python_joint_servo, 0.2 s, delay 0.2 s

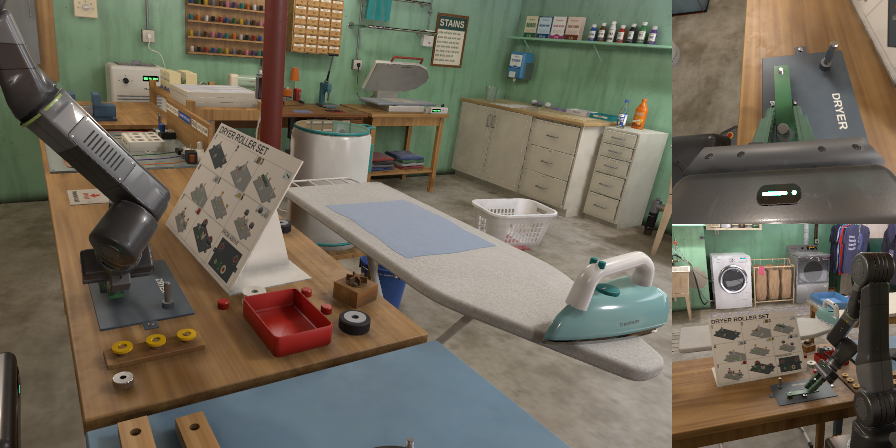R joints 1 22 116 57 59 51, 338 124 36, 0 72 -69, 100 0 0, 26. Torso joints 382. Base. Camera 236 -830 501, 49 81 -34, 87 -49 9
arm.servo_j([0.009, 0.387, 2.025, 0.998, 1.035, 0.886])
arm.gripper.move(0.026)
torso.move(0.382)
base.move(0.000, 0.000, 0.000)

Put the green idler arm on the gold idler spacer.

arm.servo_j([0.012, 0.386, 2.025, 0.995, 1.038, 0.888])
arm.gripper.move(0.041)
